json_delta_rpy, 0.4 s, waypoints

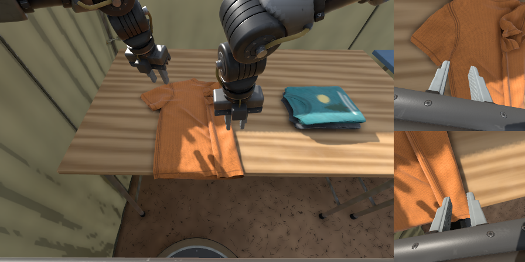R 459 -107 893, 6 -12 -99, -1 -99 12, 27. L 629 121 921, 24 -16 -96, -31 -95 8, 34. Base. Head 0 52. Camera 125 -1 1292, 62 0 -79, 0 -100 0

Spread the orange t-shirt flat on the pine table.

{"right": {"position": {"x": 133.1, "y": 10.4, "z": 0.9}, "rotation": {"roll": 7.0, "pitch": -5.0, "yaw": 0.0}}, "left": {"position": {"x": -153.3, "y": 31.1, "z": -14.5}, "rotation": {"roll": 3.2, "pitch": 11.5, "yaw": 16.7}}, "head": {"pan": 0.0, "tilt": -0.2}}
